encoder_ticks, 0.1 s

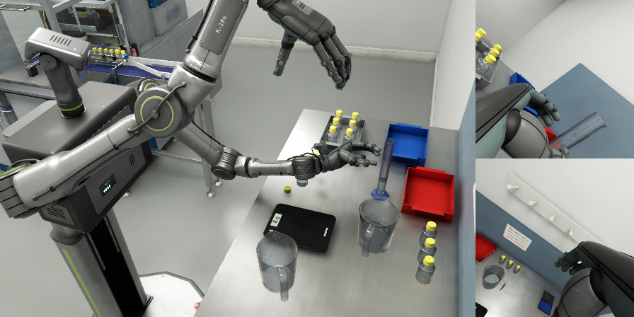R joints 119 4 39 12 -116 29, 707 68 682, 0 0 -100, 100 0 0, 114, tips 18 -13 147, 25 124 148, 5 125 149, -15 125 145, -33 123 122. L joints 26 20 83 -49 -44 153, 838 487 169, 100 -3 0, -3 -100 0, 48, tips 18 -24 148, 28 -89 149, 7 -90 149, -12 -48 78, -25 -46 70. Torso joints 807. Camera 896 -684 1073, -35 70 -62, 92 39 -8
3402,2095,2486,2189,731,2380,114,18,-13,147,25,124,148,5,125,149,-15,125,145,-33,123,122,2341,2280,2998,1494,1547,3789,48,18,-24,148,28,-89,149,7,-90,149,-12,-48,78,-25,-46,70,807

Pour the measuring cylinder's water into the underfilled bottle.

3402,2095,2487,2189,730,2380,114,18,-13,147,25,124,148,5,125,149,-15,125,145,-33,123,122,2371,2272,2920,1444,1585,3848,42,19,-30,147,28,-85,149,7,-86,148,-12,-48,77,-25,-47,70,807
